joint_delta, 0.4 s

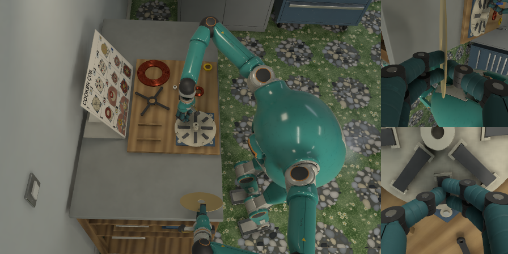R joints 111 90 -86 131 96 -76 34, 398 -255 48, -1 1 -100, 86 51 0, 0, tips 0 -7 144, 12 5 144, -12 9 145. L joints 102 95 -75 99 -28 77 -85, 447 237 176, -21 -74 -64, -17 -62 77, 0, tips 0 7 145, 12 -7 146, -12 -6 146. Torso joints 383. Base. Camera 644 660 1552, -15 -49 -86, -98 21 4

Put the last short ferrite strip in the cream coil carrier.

R496499499499496504505500t500504498i500499500m500496499 L500499500499500500500500t500486492i500508497m500509496 B500500500
